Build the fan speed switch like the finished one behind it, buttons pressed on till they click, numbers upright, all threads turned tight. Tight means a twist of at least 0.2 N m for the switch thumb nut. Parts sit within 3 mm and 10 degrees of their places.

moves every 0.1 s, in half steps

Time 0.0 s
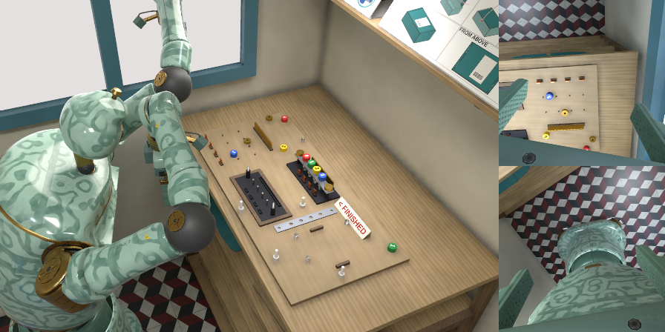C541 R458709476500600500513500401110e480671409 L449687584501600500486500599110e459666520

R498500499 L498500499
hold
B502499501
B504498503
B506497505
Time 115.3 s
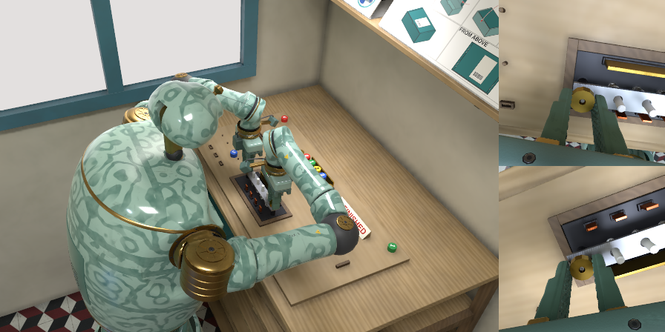C541 R525752506499600500480500598023e557711442 L507752545500600501524501403022e455714592

R499504502498614499500e500498500 L499504504498616499500
R499504502500614500500e500498500 L499504504498616499500
R500504500499612502500e500502500 L500504503498614499500e498516496
R500504500499612502500e500502500 L500504503498614499500e498506499
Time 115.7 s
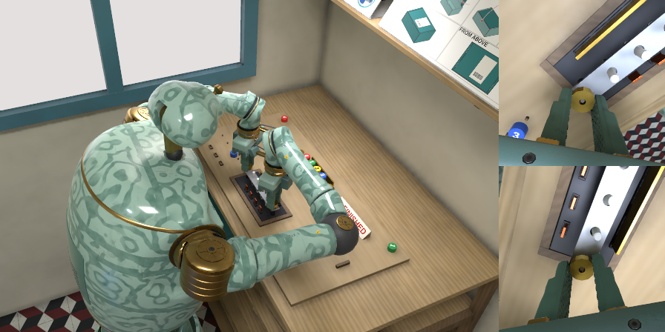C541 R525752506499600500561500579023e557710442 L507752545501600501441501419022e455720591

R500504500498606499500 L500504503500606500500
R499504502498566499500e497506500 L500504503500564500500
L499504502500522500500
hold
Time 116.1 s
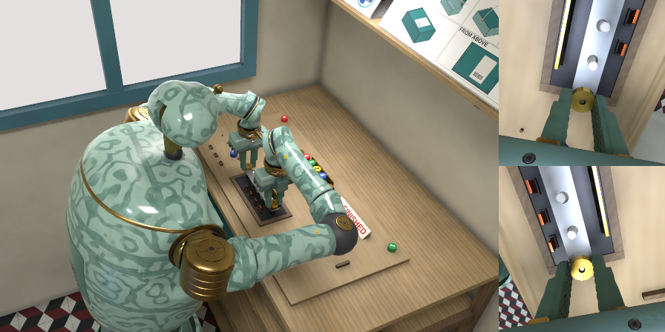C541 R525752506500600500592500539023e556711442 L507752546501600501409501458022e455722590

hold
R498502499500454500510 L500502500500454500510
R498500499502406501508 L500502497500408500509
R500498500502392501500 L501500498500392500500
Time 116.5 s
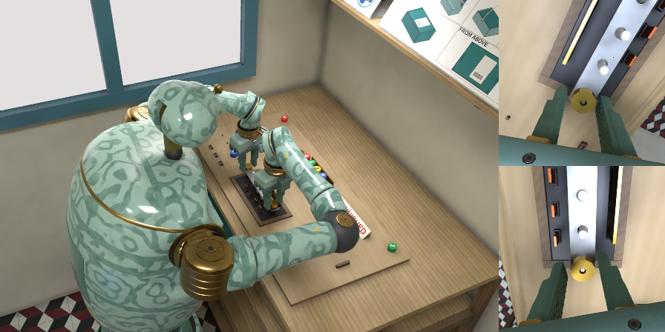C541 R525752506499600500573500569033e557708441 L507753546501600501429501430031e455719591

R500498500500390500500 L501496498500390500500
R500498500500390500500 L498498499500390500500
R500500500502392501500 L498498499500392500500
R498500499502392501500e503478497 L500498500500390500500e499480504
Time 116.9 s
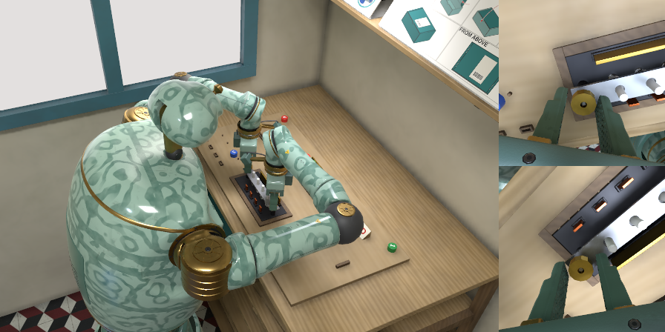C541 R525752507499600500497500600031e558700441 L507753545501600501506501400031e454712593

R498498499502390501500 L500498500500390500500
R498498499500390500500 L500498500500390500500
R500498500503392500500 L498498499500392500500
R498500499502390501500 L498500499500390500500
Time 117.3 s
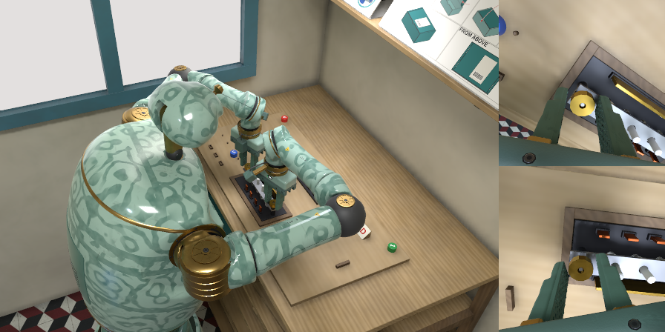C541 R525752507500600500423499564031e558694441 L507752545501600501579500438031e454707593

R500500497500392500500 L500500500500392500500
R500498500502390501500 L500498500499390502500
R500498500502390501500e498484499 L498498499499390502500
R498500499502390501500 L498498499500390500500
